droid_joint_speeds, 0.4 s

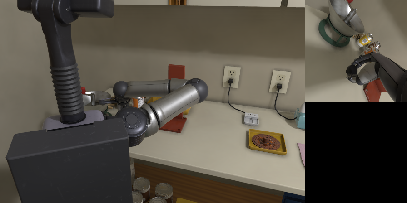R joints 123 73 58 137 -120 -75 80, 426 -189 104, -1 0 -100, 98 -21 -1, 25, tips 13 20 104, 20 57 105, 5 57 105, -9 36 48. Torso joints 745. Base. Camera -572 -48 671, 86 -25 -44, -28 -96 -2

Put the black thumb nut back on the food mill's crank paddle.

[-0.06, -0.27, 0.28, -0.63, 0.84, 0.54, -1.49, 0.87, 0.000, 0.000, 0.000, 0.000, 0.000, 0.000, 0.000, 0.000, 0.000, 0.000, 0.000, 0.000, 0.001, 0.000, 0.000, 0.000]
